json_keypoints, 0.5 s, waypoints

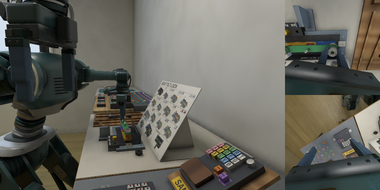R 334 -448 297, 0 0 -100, 0 100 0, 110. L 334 157 85, 1 -1 -100, -5 100 -1, 27. Base. Camera 518 -736 332, -9 99 -15, 100 9 1
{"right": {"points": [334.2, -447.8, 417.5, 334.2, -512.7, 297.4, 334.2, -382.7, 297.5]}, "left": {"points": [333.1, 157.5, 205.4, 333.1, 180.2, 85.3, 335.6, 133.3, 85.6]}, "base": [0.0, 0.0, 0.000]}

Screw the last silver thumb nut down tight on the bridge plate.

{"right": {"points": [334.2, -447.7, 417.5, 334.2, -512.7, 297.5, 334.2, -382.7, 297.5]}, "left": {"points": [333.0, 158.5, 196.3, 333.8, 167.7, 76.3, 334.8, 147.7, 76.4]}}
